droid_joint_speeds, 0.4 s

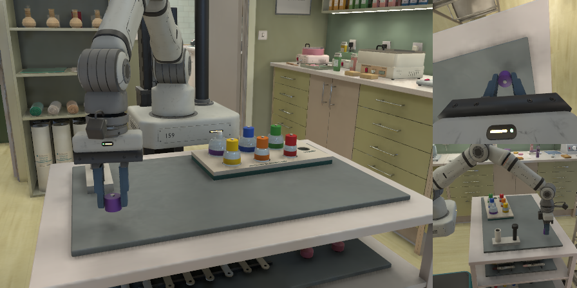R joints 24 50 75 1 52 -14, 672 -274 59, 6 -1 -100, -20 -98 0, 28. Torso joints 520. Base. Camera 1320 -330 351, -89 35 -29, 36 93 1

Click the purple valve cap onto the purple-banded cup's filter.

[-0.18, -0.52, 0.86, -0.01, -0.34, 0.18, 0.82, 0.000, 0.000, 0.000, 0.000]
